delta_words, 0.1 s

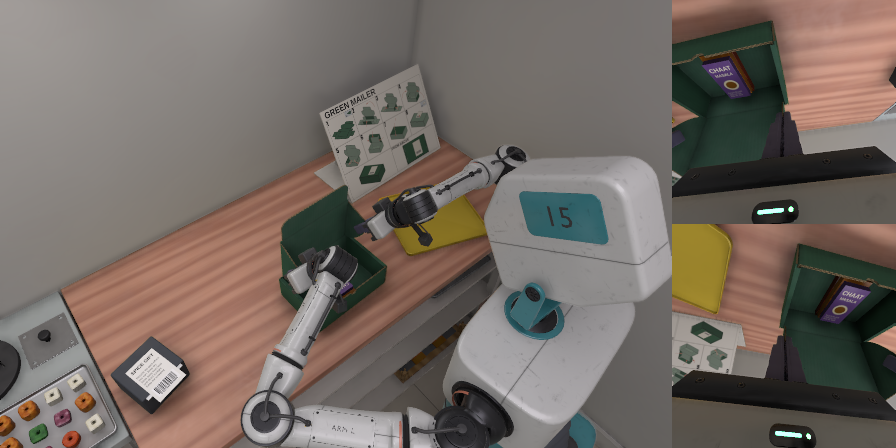R 61 956 852, -45 77 45, -70 0 -71, 2. L -103 955 704, -40 77 49, -78 -1 -62, 2. Base. Camera 1108, 0 74 67, 100 0 0

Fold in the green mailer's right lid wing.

R left 5 down 8 away 3 tipaway 4 cw 8 tipleft 5 close 2 L right 3 down 8 away 14 tipaway 5 ccw 6 tipleft 3 close 2 B500500500
